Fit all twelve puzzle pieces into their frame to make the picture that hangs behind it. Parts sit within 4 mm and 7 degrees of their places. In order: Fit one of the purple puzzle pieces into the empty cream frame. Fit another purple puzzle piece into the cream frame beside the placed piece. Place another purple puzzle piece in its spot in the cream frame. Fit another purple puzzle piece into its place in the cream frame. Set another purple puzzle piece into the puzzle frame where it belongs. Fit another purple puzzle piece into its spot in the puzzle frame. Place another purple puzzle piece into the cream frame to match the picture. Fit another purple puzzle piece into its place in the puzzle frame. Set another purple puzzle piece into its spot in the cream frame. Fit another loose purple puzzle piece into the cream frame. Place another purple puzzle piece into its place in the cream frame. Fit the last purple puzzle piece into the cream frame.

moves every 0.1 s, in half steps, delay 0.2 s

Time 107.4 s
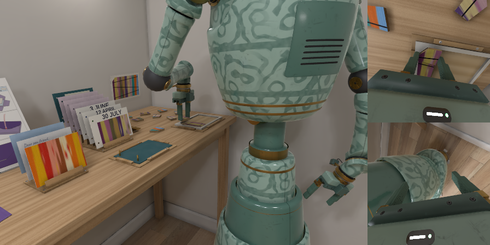C516 R628644465457587526590539517110e643525447 L499575530500600500559500581048e477520461

L503512497
L504508499
L504504499
L503504497
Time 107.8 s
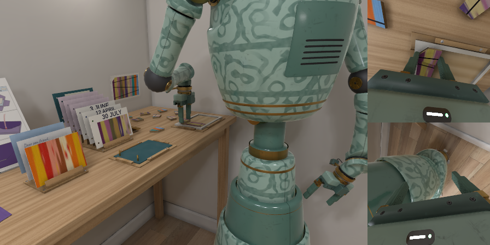C516 R628644465457587526590539517110e643525447 L500578530500600500557500582048e478521461

L501504497
L499504496
L498502494
hold
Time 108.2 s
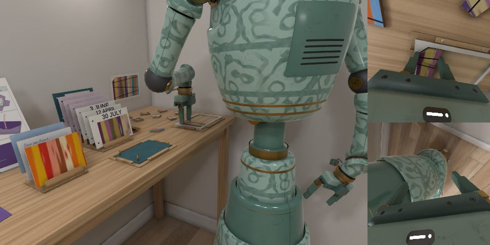C516 R628644465457587526590539517110e643525447 L501579529500600500557500582048e478521461

hold
hold
L499498498500498500510
L499498498500498500509
L499500498500500500500
